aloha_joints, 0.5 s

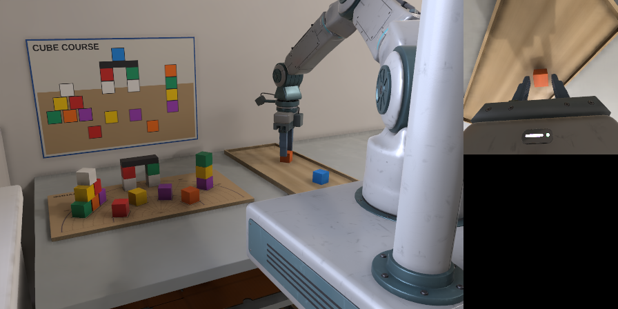R joints 32 64 29 69 -33 54 -37, 679 -184 41, 0 -1 -100, 64 -77 1, 44. Torso joints 536. Base. Camera -318 469 382, 87 -41 -29, -43 -90 -1
[0.554, 1.123, 0.509, 1.203, -0.581, 0.950, -0.653, 0.40, 0.536, 0.000, 0.000, 0.000]

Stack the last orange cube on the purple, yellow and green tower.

[0.551, 1.149, 0.500, 1.194, -0.585, 0.929, -0.651, 0.40, 0.536, 0.000, 0.000, 0.000]
